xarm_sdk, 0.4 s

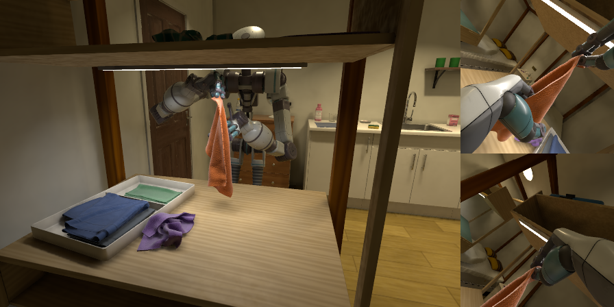R 789 40 1322, 70 43 -57, 28 57 77, 0, tips 20 46 154, 31 62 155, 6 61 155. L 742 4 1143, 75 -62 -25, -64 -77 1, 39, tips 21 -28 153, 30 -88 154, 6 -88 154. Base. Camera 1846 365 1383, -93 -25 -27, -26 97 0
right.set_servo_cartesian([788.7, 40.2, 1322.4, 126.5, 16.4, 133.2])
right.set_gripper_position(0)
right.move_thumb(20.2, 46.0, 153.8)
right.move_index(30.7, 62.0, 154.8)
right.move_middle(5.8, 60.6, 154.6)
left.set_servo_cartesian([741.9, 3.7, 1143.0, 178.6, -75.5, -38.2])
left.set_gripper_position(281)
left.move_thumb(21.3, -28.1, 153.1)
left.move_index(29.7, -87.6, 154.1)
left.move_middle(6.2, -88.1, 154.2)
base.move(0.0, 0.0, 0.0)

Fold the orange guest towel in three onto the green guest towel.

right.set_servo_cartesian([788.3, 41.2, 1321.5, 126.6, 16.4, 133.3])
right.set_gripper_position(2)
right.move_thumb(24.9, 81.2, 138.6)
right.move_index(28.0, 38.7, 143.5)
right.move_middle(6.9, 49.9, 148.4)
left.set_servo_cartesian([741.2, 4.8, 1142.6, 178.2, -75.5, -38.0])
left.set_gripper_position(280)
left.move_thumb(21.5, -28.2, 153.3)
left.move_index(29.7, -87.7, 154.1)
left.move_middle(6.2, -88.2, 154.1)
